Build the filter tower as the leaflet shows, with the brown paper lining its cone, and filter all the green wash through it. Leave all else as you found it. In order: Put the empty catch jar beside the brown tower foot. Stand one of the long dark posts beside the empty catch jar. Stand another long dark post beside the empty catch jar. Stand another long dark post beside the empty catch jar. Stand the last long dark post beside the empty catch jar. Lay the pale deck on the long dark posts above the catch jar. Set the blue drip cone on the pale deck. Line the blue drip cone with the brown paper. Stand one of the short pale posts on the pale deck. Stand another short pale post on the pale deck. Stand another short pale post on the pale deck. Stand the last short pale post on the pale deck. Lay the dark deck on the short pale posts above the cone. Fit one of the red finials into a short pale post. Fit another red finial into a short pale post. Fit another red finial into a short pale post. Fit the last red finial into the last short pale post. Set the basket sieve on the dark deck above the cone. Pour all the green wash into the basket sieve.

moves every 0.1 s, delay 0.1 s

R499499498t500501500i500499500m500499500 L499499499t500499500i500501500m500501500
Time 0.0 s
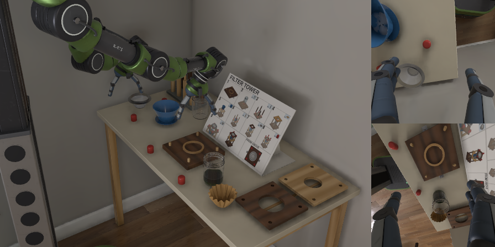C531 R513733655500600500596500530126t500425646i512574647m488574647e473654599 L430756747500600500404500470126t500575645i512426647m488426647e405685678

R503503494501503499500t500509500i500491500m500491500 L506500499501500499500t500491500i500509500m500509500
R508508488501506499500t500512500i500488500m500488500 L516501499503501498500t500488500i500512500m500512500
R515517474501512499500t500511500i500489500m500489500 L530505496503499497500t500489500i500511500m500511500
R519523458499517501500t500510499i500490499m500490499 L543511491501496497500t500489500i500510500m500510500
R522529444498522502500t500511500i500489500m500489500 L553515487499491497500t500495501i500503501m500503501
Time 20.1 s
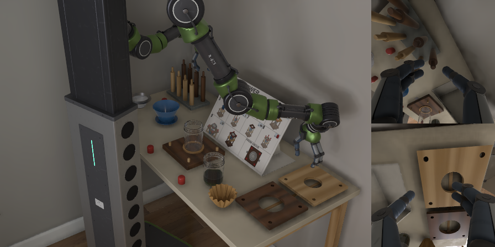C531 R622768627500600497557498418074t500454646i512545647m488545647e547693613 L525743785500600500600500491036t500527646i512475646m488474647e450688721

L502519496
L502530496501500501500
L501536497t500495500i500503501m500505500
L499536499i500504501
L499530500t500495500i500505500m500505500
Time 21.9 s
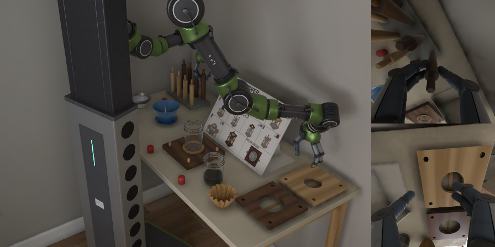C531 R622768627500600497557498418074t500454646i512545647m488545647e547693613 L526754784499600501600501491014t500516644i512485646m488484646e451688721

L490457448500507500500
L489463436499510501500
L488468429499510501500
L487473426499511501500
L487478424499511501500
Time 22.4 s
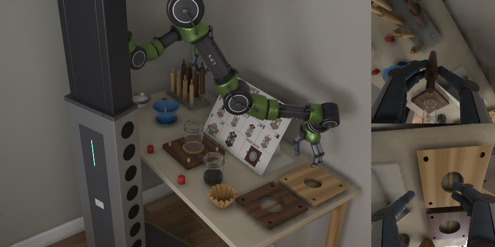C531 R622768627500600497557498418074t500454646i512545647m488545647e547693613 L523738765500600501598500482014t500516645i512485646m488484646e444695709

L486481423499512500500
L487483422499512500500
L486484422500512500500
L486484422500511501500
L487484422499511501500
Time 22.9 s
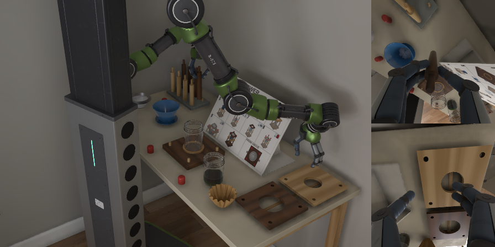C531 R622768627500600497557498418074t500454646i512545647m488545647e547693613 L518730733500600501594501466014t500516645i512485646m488484646e432702692

L487484422499511501500
L487485422499511500500
L487486422499512500500
L486486422499512500500
L486486422499512500500
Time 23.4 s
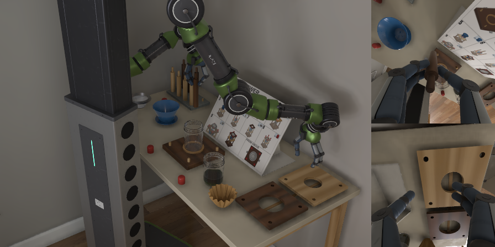C531 R622768627500600497557498418074t500454646i512545647m488545647e547693613 L514725707499600501589502454014t500516645i512485646m488484646e425704685

L486486422499511500500
L486487422499511500500
L487492422498511501500
L488499423498512501500
L490513426499513501500
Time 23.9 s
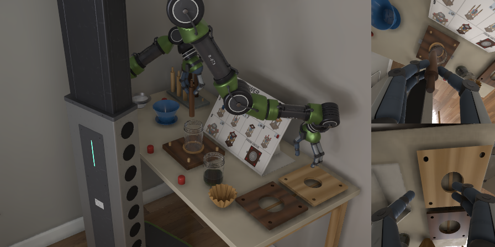C531 R622768627500600497557498418074t500454646i512545647m488545647e547693613 L509720674499600501580502440014t500516645i512485646m488484646e419704681

L492528431499514500500
L494545442500513500500
L496557454500511500500
L497562469500508499500
L498561481
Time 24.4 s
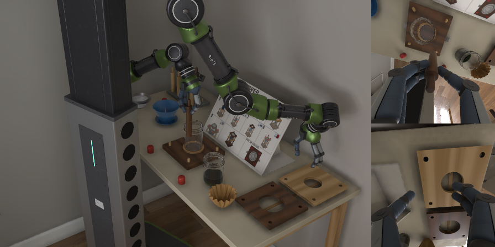C531 R622768627500600497557498418074t500454646i512545647m488545647e547693613 L506731652498600502569503428014t500516645i512485646m488484646e416705680

L498552491499503499500
L499539496
L499524499
hold
L498505500
